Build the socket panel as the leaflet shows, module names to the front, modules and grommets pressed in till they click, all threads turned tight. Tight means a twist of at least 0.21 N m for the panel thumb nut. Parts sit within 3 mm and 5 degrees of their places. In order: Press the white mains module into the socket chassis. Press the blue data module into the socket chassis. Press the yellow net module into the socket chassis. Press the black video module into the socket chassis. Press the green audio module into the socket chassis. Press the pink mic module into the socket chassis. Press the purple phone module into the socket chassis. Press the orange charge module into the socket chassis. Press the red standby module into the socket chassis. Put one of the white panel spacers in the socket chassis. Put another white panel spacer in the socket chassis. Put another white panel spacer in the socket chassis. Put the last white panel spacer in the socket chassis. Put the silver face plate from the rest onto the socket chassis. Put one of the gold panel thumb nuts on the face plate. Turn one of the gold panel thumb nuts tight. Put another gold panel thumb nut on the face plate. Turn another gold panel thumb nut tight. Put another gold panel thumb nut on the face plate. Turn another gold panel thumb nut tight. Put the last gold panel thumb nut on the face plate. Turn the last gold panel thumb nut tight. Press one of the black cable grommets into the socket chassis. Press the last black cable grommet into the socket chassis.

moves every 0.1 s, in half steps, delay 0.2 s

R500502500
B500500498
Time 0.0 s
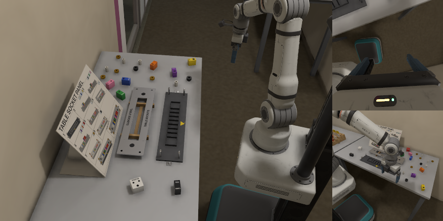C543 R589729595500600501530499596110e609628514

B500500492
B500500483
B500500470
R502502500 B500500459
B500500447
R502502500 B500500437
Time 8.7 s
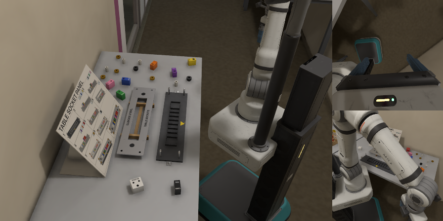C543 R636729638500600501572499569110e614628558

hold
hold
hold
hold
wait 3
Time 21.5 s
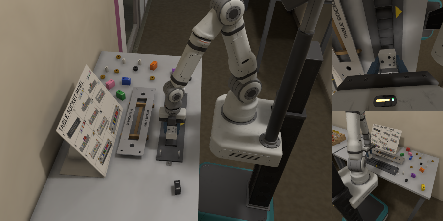C543 R511769501499600499600501491044e556631517

R500530498
R500538500
R500536500
R502530500500500500500
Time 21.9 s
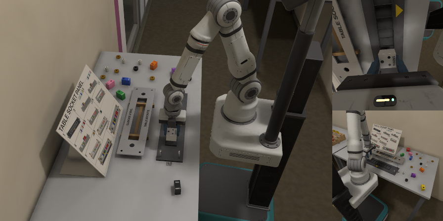C543 R511774501499600499600501491044e551633516

R502526500
R500524500
R500524500
R500526500
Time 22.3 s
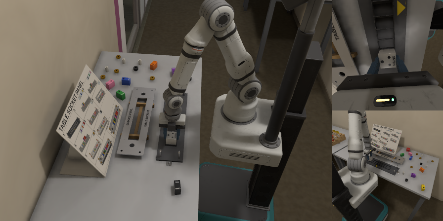C543 R511779501499600499600501491044e546635514

R500530500
R500530500
R502520500
R502512500
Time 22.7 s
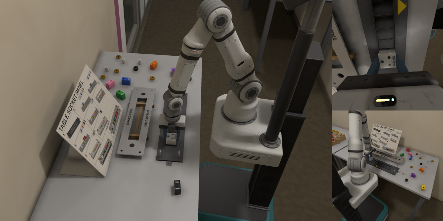C543 R511780501499600499600501491044e545636513

R502502500
hold
R502500500
hold
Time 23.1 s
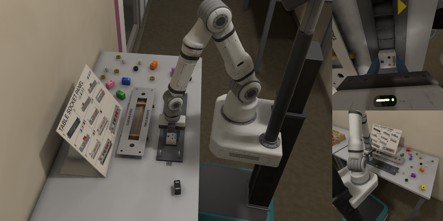C543 R511780501499600499600501491044e545636514

hold
R502500500500500500513
hold
hold
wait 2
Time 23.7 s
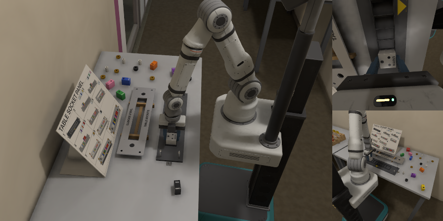C543 R511780501499600499600501491055e545636514

hold
R498494500
R498478500
R498460504
R495448511
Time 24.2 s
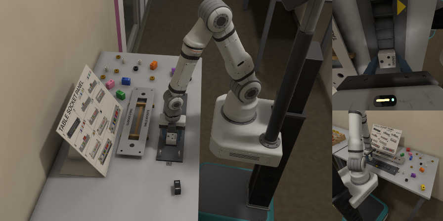C543 R511779501499600499600501491057e547635514

R480452534
R460466568500502500500
R444480598500502500507
R436490615500502498500
